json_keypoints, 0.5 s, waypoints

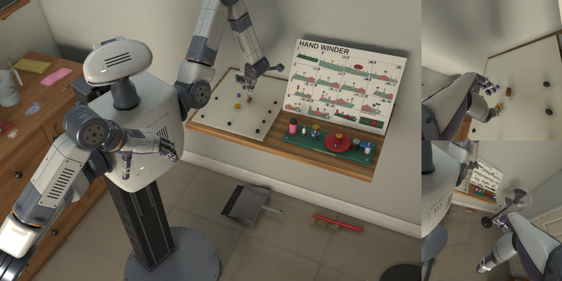R 299 -118 458, -1 0 -100, 18 98 0, 96, tips 15 -12 123, 21 106 124, 4 106 125, -13 107 122, -28 104 102. L -17 584 101, -11 -10 -99, 83 -56 -4, 33, tips 15 -23 124, 24 -71 125, 6 -71 125, -10 -40 66, -21 -39 60. Base. Camera 935 -439 1186, -55 46 -70, 70 71 -9
{"right": {"points": [299.8, -118.4, 577.8, 288.2, -175.5, 457.9, 309.6, -61.5, 457.7], "thumb": [15.0, -12.0, 123.1], "index": [21.1, 105.6, 124.2], "middle": [4.0, 106.3, 125.3], "ring": [-12.5, 106.7, 121.6], "little": [-28.1, 104.4, 102.2]}, "left": {"points": [-3.1, 596.5, 219.5, 5.2, 569.3, 99.9, -38.8, 599.3, 102.0], "thumb": [15.2, -22.7, 124.2], "index": [23.6, -70.8, 125.5], "middle": [6.1, -71.3, 125.5], "ring": [-9.9, -40.3, 65.9], "little": [-21.4, -39.1, 59.7]}, "base": [0.0, 0.0, 0.000]}

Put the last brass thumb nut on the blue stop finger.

{"right": {"points": [299.9, -117.8, 577.8, 288.4, -175.0, 457.9, 309.8, -60.9, 457.6]}, "left": {"points": [-50.4, 552.7, 162.7, -26.0, 542.7, 42.7, -75.2, 562.9, 42.8], "thumb": [15.0, -23.2, 124.3], "middle": [6.0, -70.6, 125.0], "ring": [-9.7, -40.4, 66.5], "little": [-21.0, -38.4, 59.7]}}
